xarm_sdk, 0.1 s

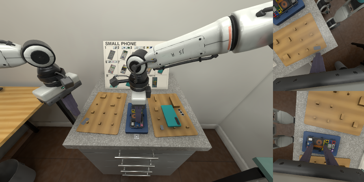R 435 -8 38, 0 0 -100, 100 -1 0, 43. L 426 268 66, 0 1 -100, -92 39 0, 0. Base. Head 0 40. Camera 155 0 419, 76 0 -64, 0 -100 0
right.set_servo_cartesian([435.4, -8.5, 37.5, -179.9, 0.2, 89.3])
right.set_gripper_position(289)
left.set_servo_cartesian([425.5, 268.4, 66.0, 179.9, 0.8, -113.2])
left.set_gripper_position(0)
base.move(0.0, 0.0, 0.0)
head.move(0.0, 40.1)

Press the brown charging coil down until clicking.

right.set_servo_cartesian([423.4, -0.5, 40.7, -180.0, 0.2, 89.3])
left.set_servo_cartesian([425.6, 268.2, 65.9, 179.9, 0.9, -113.2])
head.move(0.1, 40.1)
